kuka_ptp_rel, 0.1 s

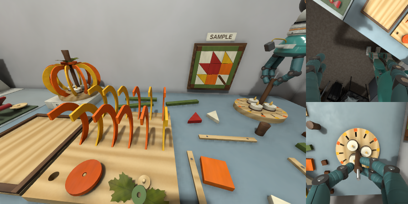R joints 17 109 -29 87 112 -70 22, 337 -617 118, 0 0 -100, 87 -50 0, 10, tips 0 -14 143, 12 14 146, -12 12 145. L joints 107 110 -70 124 -61 101 -49, 299 371 316, 0 0 -100, 0 -100 0, 126, tips 0 75 145, 12 -74 147, -12 -74 147. Torso joints 475. Base. Head -25 29. Camera 190 -39 234, 79 -37 -48, -43 -90 0

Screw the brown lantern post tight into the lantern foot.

R: PTP_REL {A1 -0.13, A2 0.05, A3 0.04, A4 -0.07, A5 0.05, A6 0.09, A7 -9.19}
R: GRIP(8.9)
